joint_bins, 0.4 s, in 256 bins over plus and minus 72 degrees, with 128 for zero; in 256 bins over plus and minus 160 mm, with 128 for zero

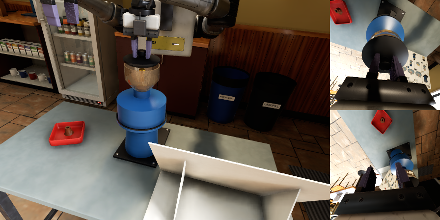R joints 120 35 -102 70 111 -104 -30, 595 -270 459, 0 0 -100, -91 41 0, 50. L joints 107 0 -89 57 103 -100 58, 592 -55 385, 1 0 -100, 0 100 0, 27. Torso joints 248. Camera 1156 25 552, -84 0 -54, -4 100 6

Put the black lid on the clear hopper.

128 128 128 128 128 128 128 136 127 129 128 130 127 129 129 51 128
